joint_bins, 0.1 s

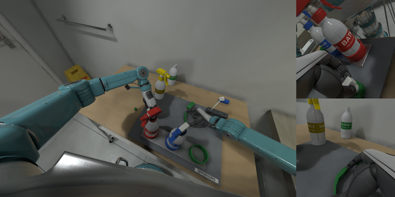R joints 35 57 -64 108 36 -25 72, 450 -166 850, -1 59 -81, 100 3 1, 46, tips 15 6 124, 15 90 125, 6 44 66. L joints 68 20 -75 70 101 -85 -91, 440 70 886, 0 0 -100, 70 71 0, 14, tips 16 -30 124, 21 -62 124, 4 -56 126. Torso joints 347. Base. Camera 129 15 1396, 61 12 -78, 20 -98 0

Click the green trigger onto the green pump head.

129 130 129 131 129 126 128 83 128 128 128 128 128 128 128 129 127 129 129 129 131 129 126 130 0 128 128 128 128 128 128 128 128 128 128 128 128 128
